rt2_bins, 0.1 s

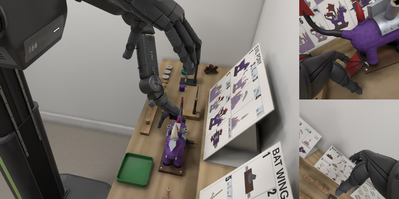R 490 -242 603, 0 0 -100, 100 0 0, 81, tips 13 -10 103, 18 89 104, 3 90 105, -11 90 102, -24 88 86. L 469 196 43, 0 -23 -97, -98 -20 5, 81, tips 13 7 104, 20 -86 105, 5 -86 105, -8 -34 56, -18 -33 50. Base. Camera 555 -587 796, -17 77 -62, 97 23 2

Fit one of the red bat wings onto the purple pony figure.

0 128 128 128 128 128 128 0 128 128 128 128 128 128 128 128 128 128 128 128 128 128 128 134 128 127 128 128 128 0 128 128 128 128 128 128 128 128 128 128 128 128 128 128 128 128 128 128
